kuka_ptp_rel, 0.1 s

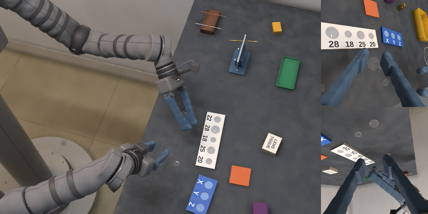R joints 59 16 -53 72 101 -83 -15, 652 45 916, 13 64 -75, -98 20 0, 32. L joints 27 13 -4 91 68 -85 -144, 696 177 891, 63 -51 -59, -15 -82 55, 24. Camera 965 -454 2169, -25 44 -86, 91 42 -5

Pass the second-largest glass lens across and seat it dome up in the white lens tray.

R: PTP_REL {A1 1.56, A2 -1.22, A3 -2.02, A4 -1.40, A5 -0.35, A6 -2.50, A7 2.53}
L: PTP_REL {A1 0.03, A2 -0.25, A3 -1.65, A4 0.16, A5 -4.03, A6 0.42, A7 -0.38}
L: GRIP(21.1)
